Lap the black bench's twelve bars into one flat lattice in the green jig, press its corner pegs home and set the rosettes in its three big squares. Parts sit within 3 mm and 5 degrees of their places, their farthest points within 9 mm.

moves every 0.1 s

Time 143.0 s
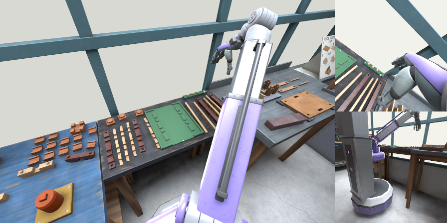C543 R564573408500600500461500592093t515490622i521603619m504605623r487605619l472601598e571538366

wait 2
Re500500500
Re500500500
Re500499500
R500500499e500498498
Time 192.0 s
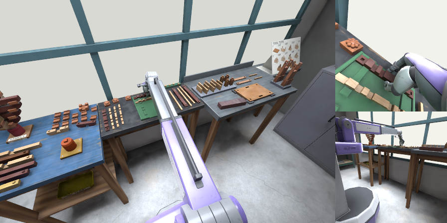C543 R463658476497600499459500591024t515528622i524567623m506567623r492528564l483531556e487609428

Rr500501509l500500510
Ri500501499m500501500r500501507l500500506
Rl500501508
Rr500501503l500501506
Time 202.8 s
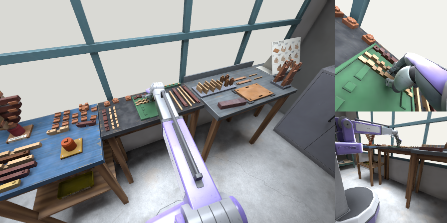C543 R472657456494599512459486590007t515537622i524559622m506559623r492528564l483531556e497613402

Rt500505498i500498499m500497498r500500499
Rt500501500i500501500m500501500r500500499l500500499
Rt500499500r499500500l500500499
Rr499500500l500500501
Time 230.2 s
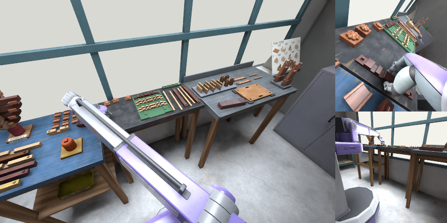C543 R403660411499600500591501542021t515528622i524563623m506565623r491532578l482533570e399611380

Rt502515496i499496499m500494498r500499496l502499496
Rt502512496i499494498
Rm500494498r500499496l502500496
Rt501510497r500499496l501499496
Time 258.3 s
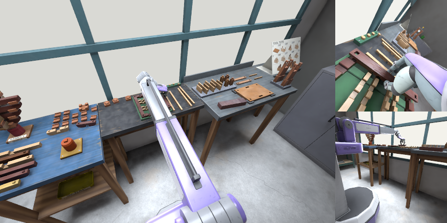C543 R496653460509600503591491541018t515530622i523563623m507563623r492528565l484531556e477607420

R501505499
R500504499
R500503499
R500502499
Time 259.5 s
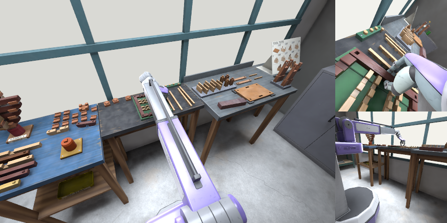C543 R496657460501600499591500541018t516530622i523563623m507563623r492528565l484531556e480608422

Rt500510497i500495499m499495498
Rt500503500i500498500m500498500r500500499
Rt500499500i500501500m500501500r500500501
Rr499500500
Rt500499500i500501500m500501500r500500499
Ri500501500m500501500r500500499
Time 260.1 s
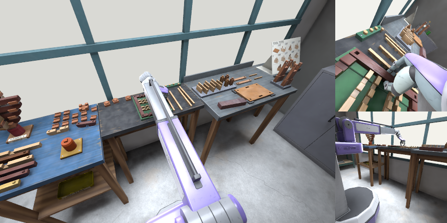C543 R496657460501600499591499541021t515528622i524564623m507564623r492528565l484531556e480608422

Rt500497500i500503500m500503500
Rt500495500m500505500
Rm500503500
Rt500496500
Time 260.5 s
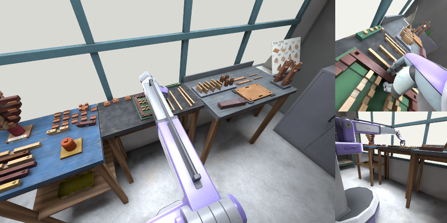C543 R496657460501600499591499541029t515524622i524567623m507568623r492528565l484531556e480608422

hold
hold
hold
R500490499
R503481499
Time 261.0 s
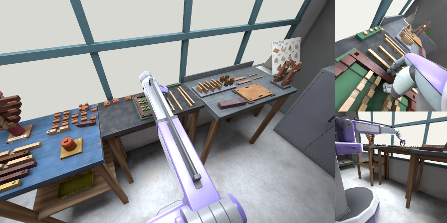C543 R496655460501600499591499541030t515523622i524567623m507568623r492528565l484531556e480607422

R515478499501503500500t500501500i500501500m500501500r500500503l500499504
R528483499501505501500t500503500i500499500m500498500r499503513l499502515
R529493499501506501500t500506500i500496500m500495500
R522502498501504501500
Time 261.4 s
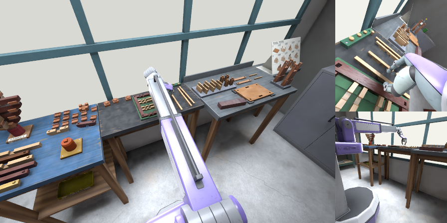C543 R504650460500600500593500536026t515525622i524566623m507567623r491530576l483531567e487602423

R513504499t500505500
R505501499500501500500r500500499l500500501
Rt501510497i499495499m499495498r500499497l500500498
Rt500502500i500500501m499500500r500500499l500500501
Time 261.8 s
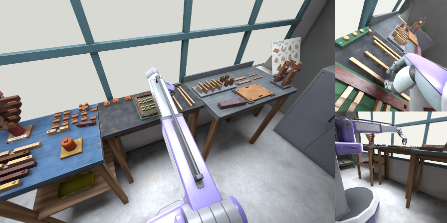C543 R507651460500600500594500534016t516531622i524563623m507563623r491531578l482532570e489603423

Rm500501500
R501501499
R500505499
R500510499
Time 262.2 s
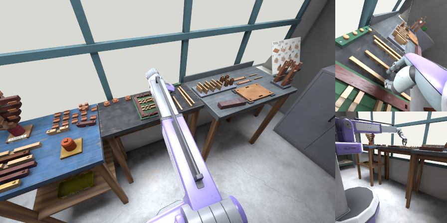C543 R507652460500600500594500534017t516532622i524564623m507564623r491531579l482532570e489604423

R499515500
R500515500
R501512500
R502507499
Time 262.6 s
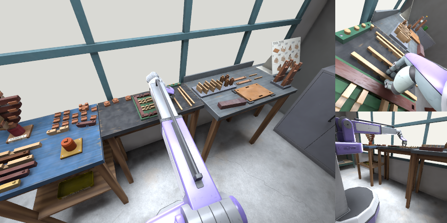C543 R507658460500600500594500534016t516532622i524564623m507564623r491531579l482532570e489609423

R502503499
Rt499498500
Rt499500500i500497499m500499500
Rt499503501i500494499m500496501
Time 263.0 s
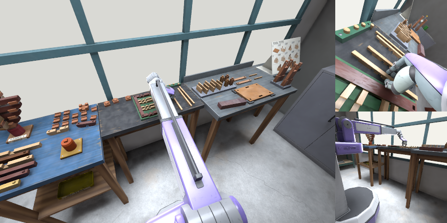C543 R507659460500600500594500534013t516534621i524562623m507563623r491531579l482532570e489610423

Ri500495499m500496500
Rt500503501i500498500m500495500
Rt500499500i500504501m500494500
Rt500502499i500499500m500499500
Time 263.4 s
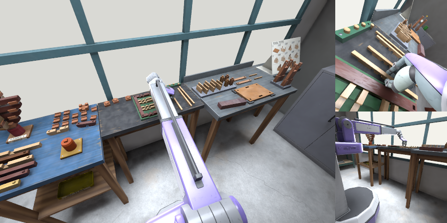C543 R507659460500600500594500534010t515535623i524561623m507559624r491531579l482532570e489610423

Rt501507497i499496499m499498498r500500498l500500499
Rt501512495i499493498m499496497r500499496l501500497
Rt501513495i499494498m499494497l502499496
Rr500499496l502499496
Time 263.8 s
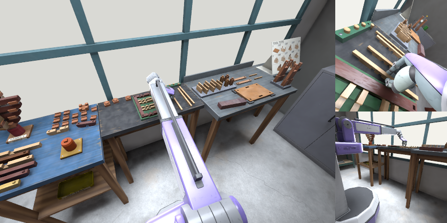C543 R507659460500600500594500534007t515537621i524559622m506559623r491531576l483532568e489610423

Rt501511496r500499496l502499496
Rr500499496l501499496
Rr500499496l501499496
Ri499494499r500499496l501499496
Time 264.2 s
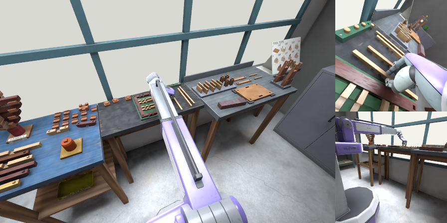C543 R507659460500600500594500534007t515537621i524559622m506559623r492529572l484530562e489610423

R501492499r500499496
R501480499r500499496l500500498
R491474498500499499500r500499496
R475475495501497498500
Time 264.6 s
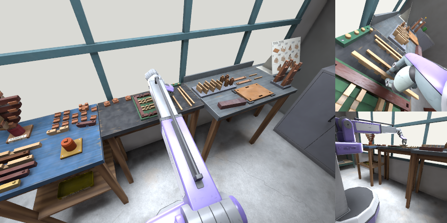C543 R506653460500600500594500534007t515537621i524558622m506559623r492528568l484530559e488605423

R462484492501496497500r500500496l500501499
R458492491501495497500
R464500493501496498500
R473504494501497499500
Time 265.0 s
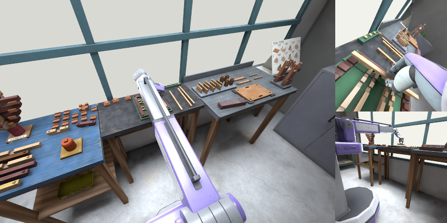C543 R489649457505600502591495540007t515537622i524558622m506559623r492528566l483530557e474602418

R484504496r500500497l500501500
R494502498500499500500
hold
hold
hold
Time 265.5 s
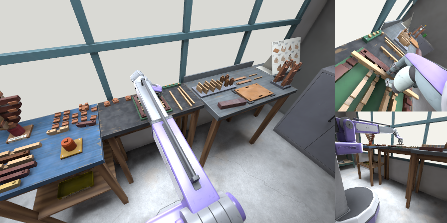C543 R486650456505600502591495542007t515537622i524558622m506559623r492528564l483531556e470604417

R502501499501501502500
R503503498502501504500
R503505498
R502506499
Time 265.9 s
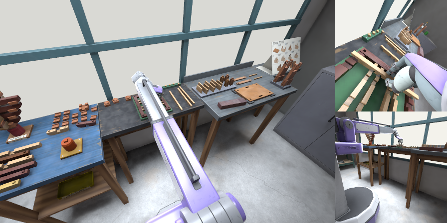C543 R486652456501600504591497541007t515537622i524558622m506559623r492528564l483531556e472605416

R501506500
R501505499
R501504499
R501504499
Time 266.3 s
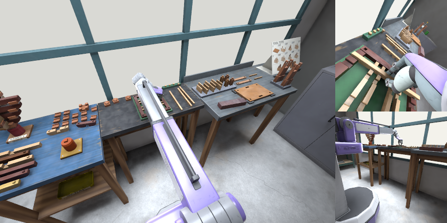C543 R486654456502600504591497541007t515537622i524558622m506559623r492528564l483531556e472607416

R501504500
R501504500
R501505500
R501506499t500511497
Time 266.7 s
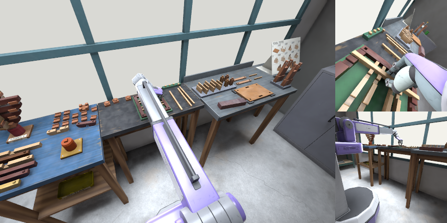C543 R482658455501600504592497540007t515537622i524558622m506559623r492528564l483531556e467610415

hold
R501501499
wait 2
Rt500506498i500497499m500497499r500500499
Rt500500499i500499500m500499500r499500500
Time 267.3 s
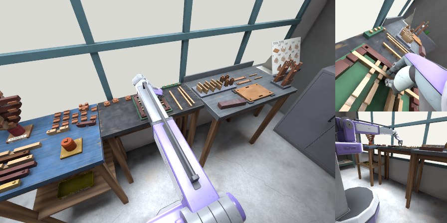C543 R486657456502600504591497541007t515536622i524558622m506559623r492528564l483531556e472609416

Rt500499500i500501500m500501500r499500500
Rr500500499
Rt500499500i500501500m500502500r501500500
Ri500502500
Rt500495500i500505501m500505500
Rm500504500r499501506l500500506
Rt500497500l500500509
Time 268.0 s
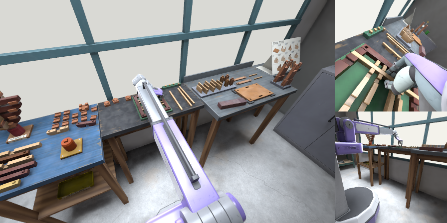C543 R486657456502600504591497541016t515532622i524562623m506563623r493528565l483531557e472609416

Rr499502510l499500510
Rl500501505
Rr500502504l500501504
Rr500501503
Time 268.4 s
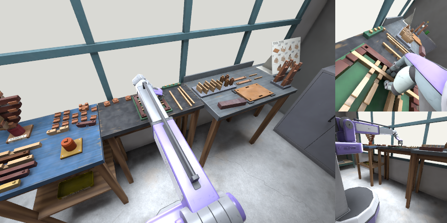C543 R486657456502600504591497541019t515530622i524564623m506565623r492531576l482532567e472609416

Rl500501502
Rl500501502
Rl500500503
hold
R501498499
R501494499
R501489500
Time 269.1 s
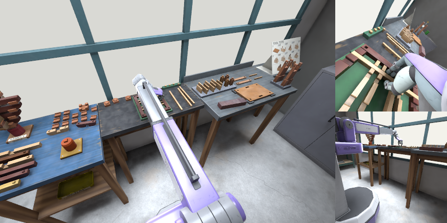C543 R486657456502600504591497541019t515530622i524564623m506565623r492531578l482532570e472608416

R501487500
R501487500
R505491501500500501500
R509496502499500501500
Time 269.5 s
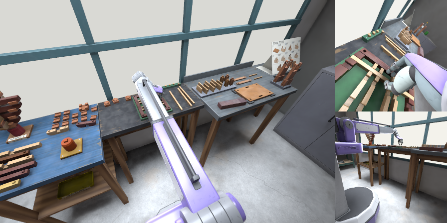C543 R487652456501600504591497541019t515530622i524564623m506565623r492531578l482532570e473604417

R512499503497500501500
R512500503497500501500
R508502501
R503504500
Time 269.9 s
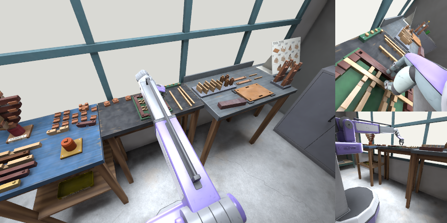C543 R491652457500600500591500541019t515530622i524564623m506565623r492531578l482532570e476604419

R501505499
R501505499
R501504499
R501504500
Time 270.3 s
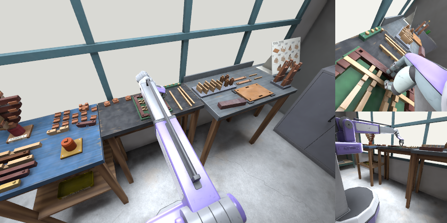C543 R487656456500600500592500540019t515531622i524564623m506565623r492531578l482532570e472608418

R501504500
hold
Rt500499500m501501500
hold
Rt499498500
hold
R501499500m500502501
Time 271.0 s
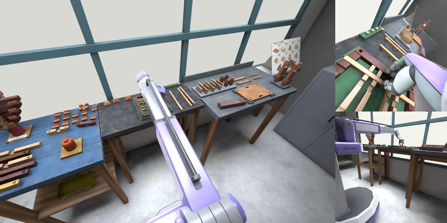C543 R487656456500600500592500540019t515530621i524564623m507564622r492531578l482532570e472608418

R501490500t499499501
R512484501500501500500
R533484504500502500500
R552491506500503500500t500501500i500499500m500499500
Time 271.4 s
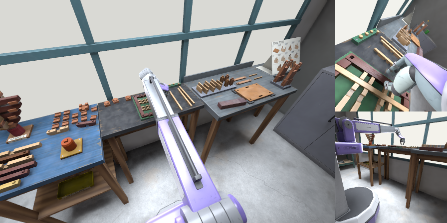C543 R499649459500600500592500539021t515529622i524564623m507566623r492531578l482532570e481602420

R560497507500503500500t500502500m500498500
R552502506500503500500
R538505504
R522506502501502500500
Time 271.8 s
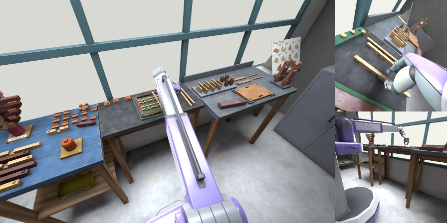C543 R517650461499600500593501536018t515531622i524564623m507564623r492531578l482532570e498602423

R510503500
hold
hold
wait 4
R500500499
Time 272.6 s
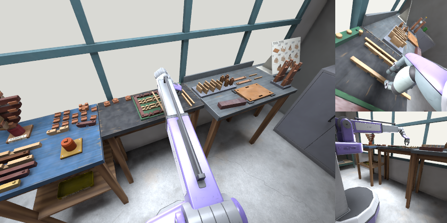C543 R519651461499600501594500535018t515531622i524564623m507564623r492531578l482532570e500603423

hold
hold
hold
R500503500
R500507500499499499500
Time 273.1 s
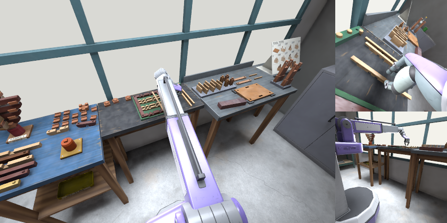C543 R519652461500600501594500535018t515531622i524564623m507564623r492531578l482532570e500604423

R500512500
R501515499
R501513499
R501510499
